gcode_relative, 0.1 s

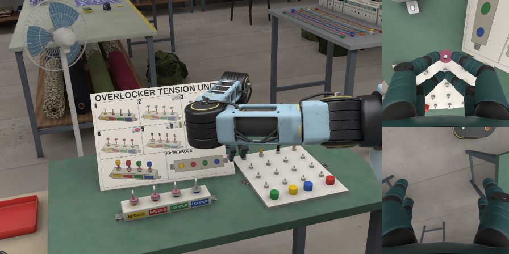R 360 -307 279, 0 0 -100, 0 100 0, 112, tips 19 -66 131, 19 66 131, -19 66 131, -19 -66 131. L 426 426 102, 1 0 -100, 98 17 1, 15, tips 19 16 131, 19 -15 131, -19 -7 130, -19 5 131. Base. Camera -801 492 770, 90 5 -42, 3 -100 -5

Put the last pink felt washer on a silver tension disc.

T2 G91 G1 X-14.2 Y16.1 Z2.3 A-0.3 B0.4 C1.5 S0.3
